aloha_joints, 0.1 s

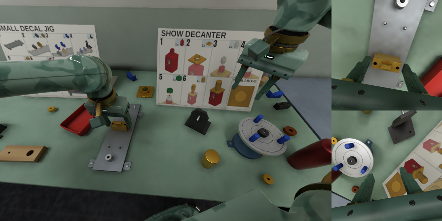R joints 128 77 -87 128 -121 136 -115, 395 -333 980, 0 0 -100, 88 47 -1, 56. L joints 118 24 -105 106 125 -93 85, 492 69 845, 0 0 -100, 38 93 0, 70. Torso joints 182. Base. Camera 214 -23 1208, 60 -19 -77, -31 -95 0
[2.059, 0.417, -1.827, 1.847, 2.186, -1.615, 1.488, 0.64, 2.241, 1.339, -1.510, 2.230, -2.109, 2.368, -2.008, 0.51, 0.182, 0.000, 0.000, 0.000]

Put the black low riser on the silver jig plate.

[2.148, 0.471, -1.810, 1.893, 2.292, -1.666, 1.488, 0.64, 2.248, 1.452, -1.548, 2.179, -2.206, 2.414, -2.118, 0.35, 0.182, 0.000, 0.000, 0.000]
